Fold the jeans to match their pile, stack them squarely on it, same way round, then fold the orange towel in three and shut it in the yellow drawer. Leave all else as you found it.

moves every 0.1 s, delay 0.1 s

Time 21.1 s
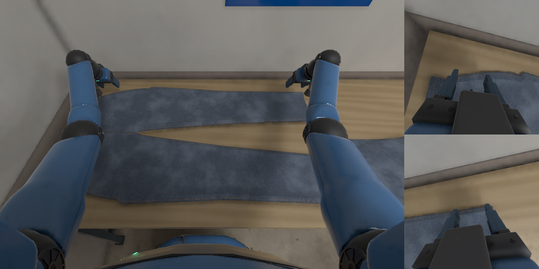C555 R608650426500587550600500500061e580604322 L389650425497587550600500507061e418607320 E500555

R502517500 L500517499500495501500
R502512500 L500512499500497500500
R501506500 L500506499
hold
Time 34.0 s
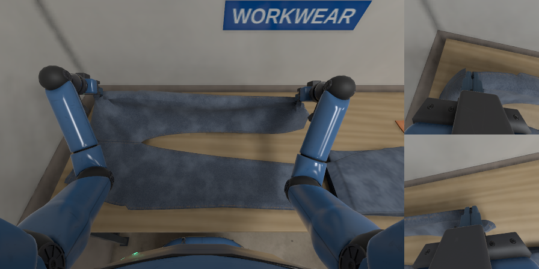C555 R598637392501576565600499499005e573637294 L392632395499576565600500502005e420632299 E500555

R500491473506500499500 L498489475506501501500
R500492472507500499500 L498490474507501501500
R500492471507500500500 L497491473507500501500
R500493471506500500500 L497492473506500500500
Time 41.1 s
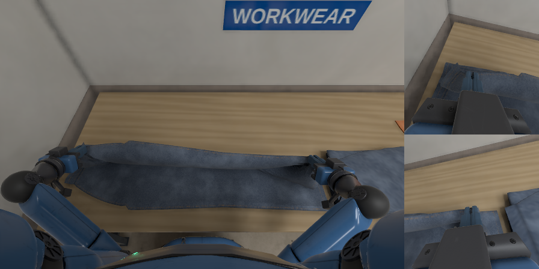C555 R596649329499560580600500501005e543654237 L391647334500559580600499500004e444655245 E500555

R502499500
hold
hold
hold
hold
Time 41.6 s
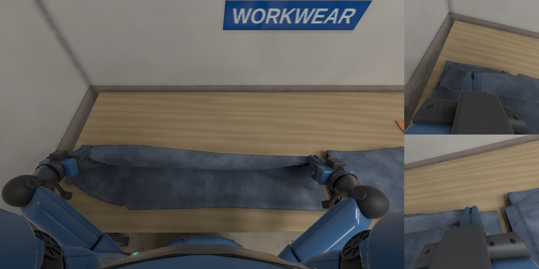C555 R596649329499560580600500501005e543654237 L391648334500559580600499500004e444655245 E500555

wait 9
B498500500
B487500500
B473500500
B466500500
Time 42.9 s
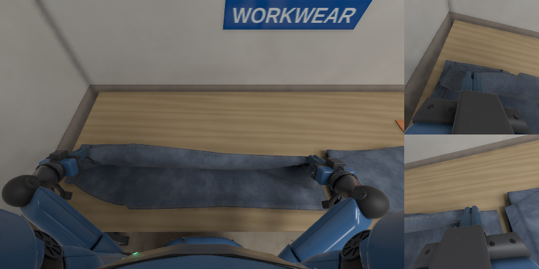C556 R596650328499560580600500501005e543654233 L391648333500560580600499500004e444655240 E500555

B471500499
B484500499
hold
hold
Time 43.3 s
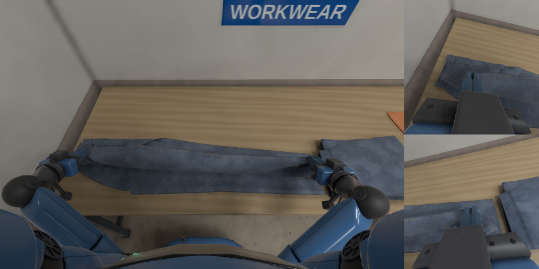C554 R596649330499559581600500501005e543654241 L391647335500559581600499500004e444655249 E500555

hold
hold
hold
hold
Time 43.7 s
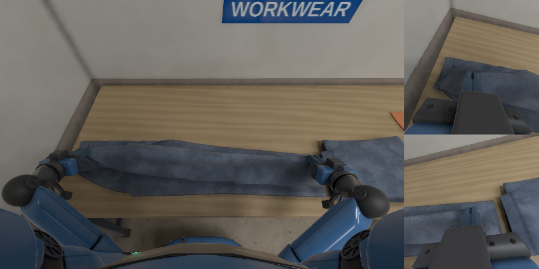C555 R596650328499560580600500501005e543654236 L391648333500560580600499500004e444655243 E500555

hold
hold
hold
R500500499500500500500 L500499499500500500500
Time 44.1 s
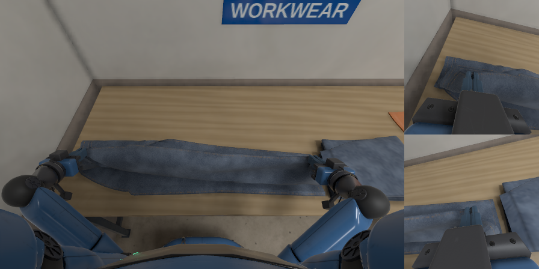C555 R596649329499560580600500501005e543654237 L391648334500560580600499500004e444655245 E500555

R500499498 L500499498
hold
hold
hold
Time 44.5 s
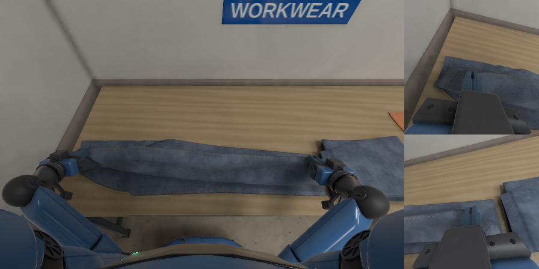C555 R596650329499560580600501501005e543654238 L391648334501560580600499500004e444655245 E500555

hold
hold
hold
hold
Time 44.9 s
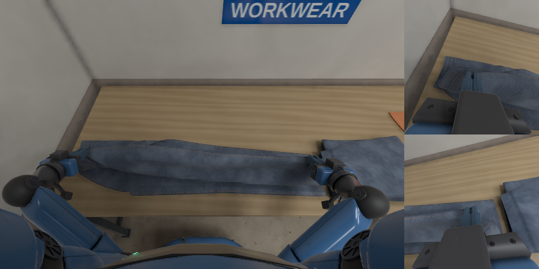C555 R596650328499560580600501501005e543654237 L391648334501560580600499500004e444655245 E500555

hold
hold
hold
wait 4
R501496506502500500500 L499496505502500500500
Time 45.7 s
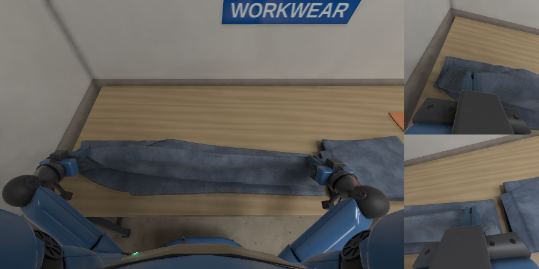C555 R596650329499560580600501501005e543654237 L391648334501560580600499500004e444655245 E500555

R501492513503500500500 L499492510503500500500
R501488520504501499500 L499488516504500501500
R501485525506501499500 L499486522506499501500
R501484527507500499500 L499486524507499501500
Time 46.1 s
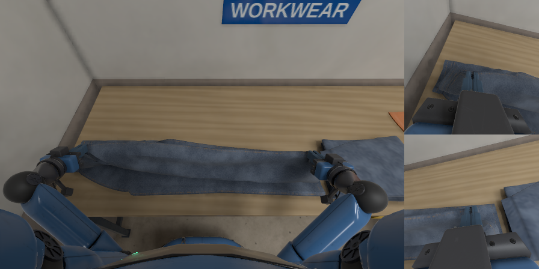C555 R596646335499556583600500501005e547655240 L391644339501556583600499500004e441655247 E500555

R500486527507500500500 L499486524507500501500
R500487528507501500500 L499487524507500500500
R501488528507501500500 L499489525507500500500
R501490528507500499500 L499489525507500501500
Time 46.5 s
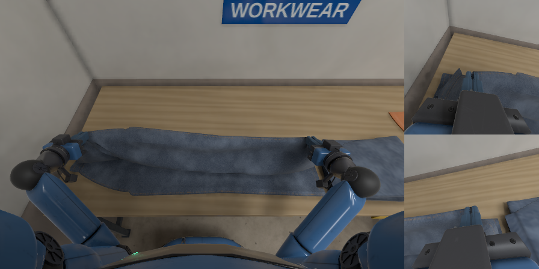C555 R596641346499549587600501501005e551655244 L391640348500549587600499500004e439655250 E500555

R501491528507500499500 L499491525506499501500
R501492528507501500500 L499492526507499500500
R501494529508501500500 L499493526508500500500
R501495529508500499500 L498494526508500501500
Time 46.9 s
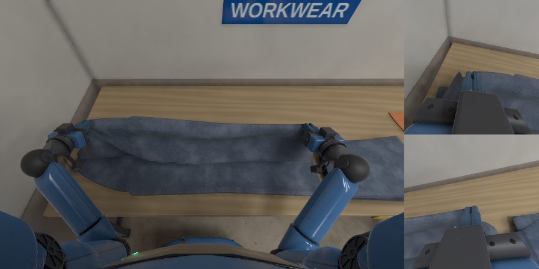C555 R596638358499540592600501501005e555655249 L391637360500540592600499500004e436654254 E500555

R501494529508500499500 L498494527508499501500
R501494529508501500500 L499495528508499500500
R502495529508501500500 L499494528508500500500
R501495529508501500500 L499495528508500500500
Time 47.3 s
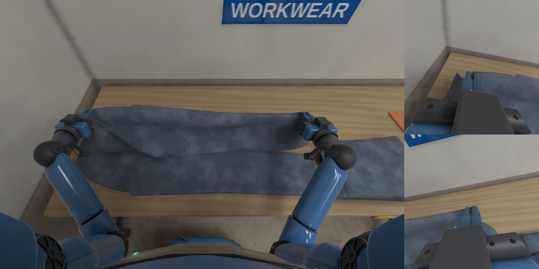C555 R596636372499528596600500501005e559654255 L391635373500528596600500500004e433653260 E500555

R501496528508501500500 L499495527508499500500
R501496523506500500500 L499496522506499501500
R502497516505500499500 L499496516505500501500
R501497508 L499497508
